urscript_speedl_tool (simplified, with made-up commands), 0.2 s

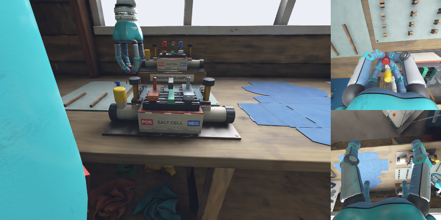R 252 -156 139, 0 100 0, -61 0 79, 126, tips 0 -73 123, 72 0 123, 0 72 123, -72 0 123. L -107 85 443, -1 100 0, 79 1 61, 10, tips 0 11 122, 11 0 122, 0 -12 123, -12 0 123. Base. Head 53 28. Camera 204, 0 47 88, 100 0 0

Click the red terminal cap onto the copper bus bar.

right: speedl(in_tool([0.000, 0.000, 0.000, 0.00, 0.00, 0.00]), a=5)
right: rq_move(0)
right: set_thumb([0.000, 0.000, 0.000])
right: set_index([0.000, 0.000, 0.000])
right: set_middle([0.000, 0.000, 0.000])
right: set_ring([0.000, 0.000, 0.000])
left: speedl(in_tool([-0.254, -0.026, -0.044, 0.00, 0.01, -0.15]), a=5)
left: rq_move(255)
left: set_thumb([0.000, 0.000, 0.000])
left: set_index([0.000, 0.000, 0.000])
left: set_middle([0.000, 0.000, 0.000])
left: set_ring([0.000, 0.000, 0.000])
set_base([0.000, 0.000, 0.00])
set_head([0.00, 0.00])
